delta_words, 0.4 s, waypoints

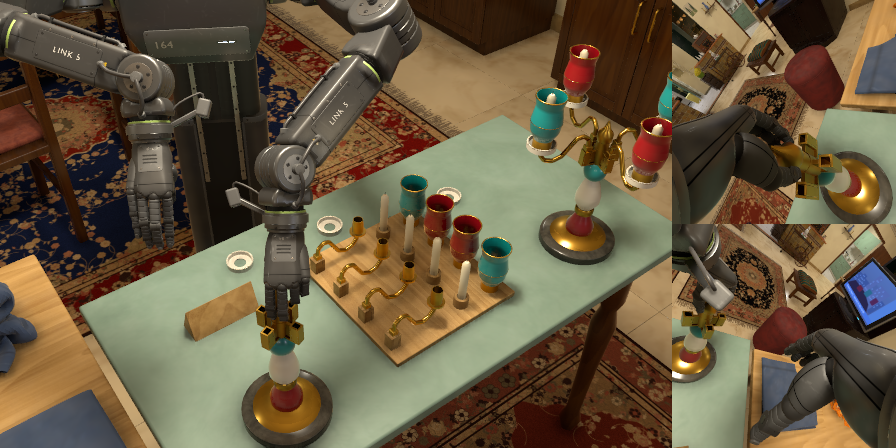R -251 722 818, 0 100 0, 9 0 -100, 81, tips 13 -10 103, 18 89 104, 3 90 105, -11 90 102, -24 88 86. L -89 819 738, 0 100 2, -1 -2 100, 22, tips 12 -23 105, 21 -59 105, 5 -57 105, -8 -34 52, -18 -33 47. Base. Camera 1090, 0 67 74, 100 1 0

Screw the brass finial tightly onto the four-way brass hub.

R right 0 L up 1 near 2 tipnear 1 ccw 15 close 16t507464482i497518494m500518492r500500496l500499497 B500500500
